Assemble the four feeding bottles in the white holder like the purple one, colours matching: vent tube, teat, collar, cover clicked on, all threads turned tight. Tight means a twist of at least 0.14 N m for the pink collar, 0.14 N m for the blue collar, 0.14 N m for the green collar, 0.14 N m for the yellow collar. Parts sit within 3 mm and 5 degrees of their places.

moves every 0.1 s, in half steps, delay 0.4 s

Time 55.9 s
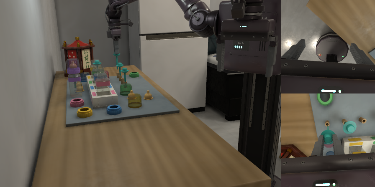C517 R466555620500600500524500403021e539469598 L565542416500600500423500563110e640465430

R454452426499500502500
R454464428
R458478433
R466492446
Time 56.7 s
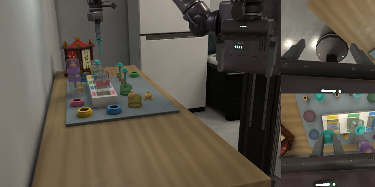C517 R446535590500600500524500403021e524465575 L565542416500600500423500563110e640465430

hold
hold
R500516500
R500534500e487520520
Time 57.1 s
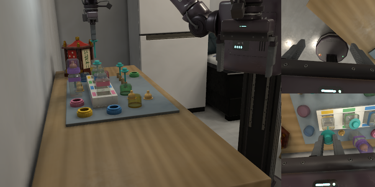C517 R443536586500600500524500403021e522465574 L565542416500600500423500563110e640465430

R500554500
R502568501
R504570501
R504562498
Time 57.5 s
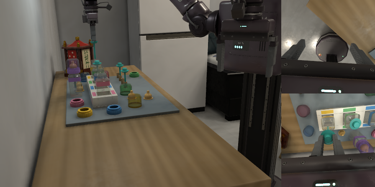C517 R442541586500600500524500403021e521467576 L565542416500600500423500563110e640465430

R504544498
R503528499
R504518501
R503510502
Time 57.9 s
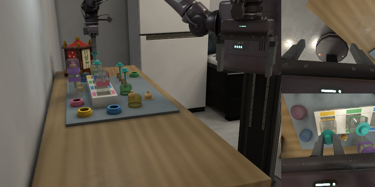C517 R442555586500600500524500403021e520473584 L565542416500600500423500563110e640465430

hold
hold
hold
R503498499500500500523
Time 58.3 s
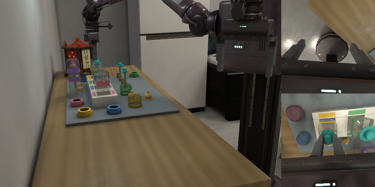C517 R442560586500600500524500403021e519475586 L565542416500600500423500563110e640465430

hold
hold
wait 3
R504488501
R504470501
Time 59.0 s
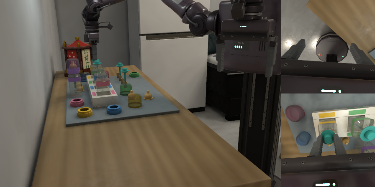C517 R442560586500600500524500403041e519475586 L565542416500600500423500563110e640465430

R509462504
R518472509
R534488521
R553502536
